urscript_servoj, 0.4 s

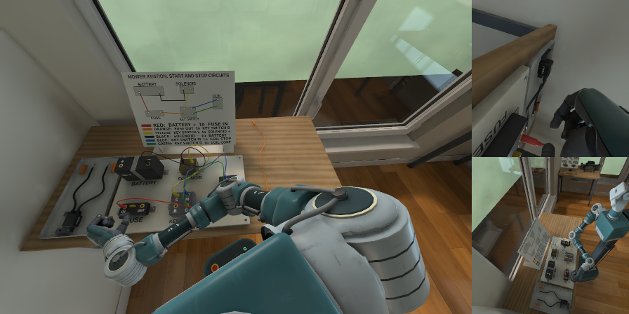R joints 36 -6 -94 93 -32 -76 6, 416 266 85, 88 -23 -42, 26 96 2, 10, tips 16 29 106, 17 65 108, 7 44 68, -10 41 60, -22 40 55. Torso joints 758. Base. Head -29 57. Camera 113 -32 646, 47 -26 -84, -48 -88 0
servoj([0.6337, -0.1002, -1.6353, 1.6292, -0.5639, -1.3332, 0.1045])
rq_move(228)
set_thumb([0.016, 0.029, 0.106])
set_index([0.017, 0.065, 0.108])
set_middle([0.007, 0.044, 0.068])
set_ring([-0.010, 0.041, 0.060])
set_little([-0.022, 0.040, 0.055])
set_torso([0.758])
set_base([0.000, 0.000, 0.0000])
set_head([-0.4993, 1.0011])

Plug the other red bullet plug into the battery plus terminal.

servoj([0.7810, 0.1278, -1.6813, 1.9992, -0.1764, -1.2661, -0.1283])
set_thumb([0.016, 0.029, 0.107])
set_index([0.017, 0.064, 0.109])
set_middle([0.007, 0.044, 0.073])
set_ring([-0.010, 0.041, 0.065])
set_little([-0.021, 0.039, 0.059])
set_base([0.000, 0.000, -0.0003])
set_head([-0.4975, 1.0004])
